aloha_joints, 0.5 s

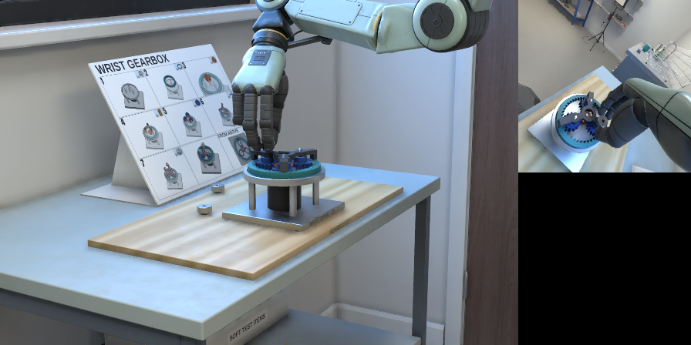R joints -2 16 84 38 -108 -97, 511 126 144, -1 1 -100, -31 95 1, 25, tips 19 33 148, 31 77 150, 9 78 149, -13 49 79. Torso joints 820. Camera -422 1288 451, 62 -75 -24, -78 -63 -2
[-0.028, 0.276, 1.461, 0.659, -1.881, -1.693, 0.22, 0.019, 0.033, 0.148, 0.031, 0.077, 0.150, 0.009, 0.078, 0.149, -0.013, 0.049, 0.079, 0.820]

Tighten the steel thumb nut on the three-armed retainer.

[-0.001, 0.160, 1.621, 0.663, -1.711, -1.407, 0.16, 0.020, 0.040, 0.147, 0.030, 0.072, 0.149, 0.008, 0.074, 0.149, -0.013, 0.049, 0.079, 0.820]
